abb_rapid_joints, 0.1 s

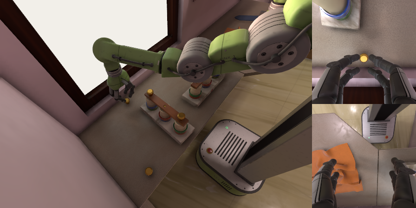R joints 2 -62 52 123 119 149 27, 233 -202 138, 0 0 -100, 0 100 0, 126, tips 18 -74 147, 18 74 147, -18 74 147, -18 -74 147. L joints 24 24 28 43 141 116 28, 565 414 58, 0 0 -100, -1 100 0, 20, tips 19 18 146, 18 -18 146, -18 -18 146, -18 17 146. Torso joints 766. Base. Camera 111 602 603, 45 -37 -81, -72 -69 -9
T_ROB_R: MoveAbsJ [1.8,-62.3,52.1,123.4,118.6,149.5,26.8], vmax, fine, tool0;
T_ROB_R: g_MoveTo 126.1;
T_ROB_R: Set_thumb [18.4,-73.8,146.7];
T_ROB_R: Set_index [18.4,73.7,146.7];
T_ROB_R: Set_middle [-18.4,73.7,146.7];
T_ROB_R: Set_ring [-18.4,-73.7,146.7];
T_ROB_L: MoveAbsJ [24.1,23.7,27.7,43.2,141.5,115.7,27.8], vmax, fine, tool0;
T_ROB_L: g_MoveTo 19.9;
T_ROB_L: Set_thumb [18.6,18.1,146.4];
T_ROB_L: Set_index [18.4,-17.8,146.2];
T_ROB_L: Set_middle [-18.4,-17.6,146.4];
T_ROB_L: Set_ring [-18.4,17.4,146.3];
Set_torso [766.0];
Set_base [0.0,0.0,0.0];

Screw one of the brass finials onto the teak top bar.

T_ROB_L: MoveAbsJ [24.1,24.9,24.1,42.3,144.0,110.8,30.3], vmax, fine, tool0;
T_ROB_L: g_MoveTo 20.0;
T_ROB_L: Set_thumb [18.6,18.4,146.1];
T_ROB_L: Set_index [18.4,-18.1,146.3];
T_ROB_L: Set_middle [-18.4,-17.9,146.5];
T_ROB_L: Set_ring [-18.4,17.7,146.4];
